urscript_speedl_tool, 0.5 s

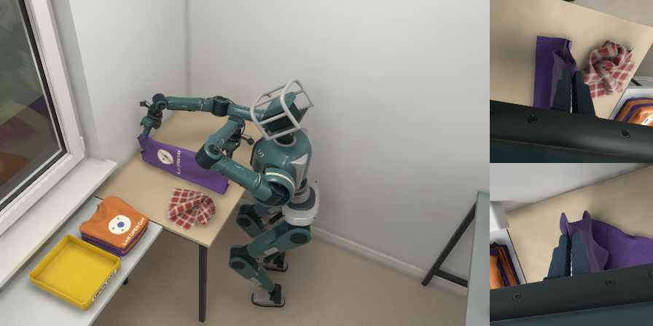R -380 1471 1640, -38 91 -13, 40 29 87, 4. L 28 1469 1484, -12 95 -28, -40 -30 -87, 4. Base. Camera 1649, 5 70 71, 100 -7 0

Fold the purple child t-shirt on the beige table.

speedl(in_tool([-0.015, 0.087, 0.035, -0.05, -0.01, -0.01]), a=5) # right
rq_move(240) # right
speedl(in_tool([0.001, -0.088, 0.037, 0.06, 0.00, 0.00]), a=5) # left
rq_move(240) # left
set_base([0.000, 0.000, 0.000])
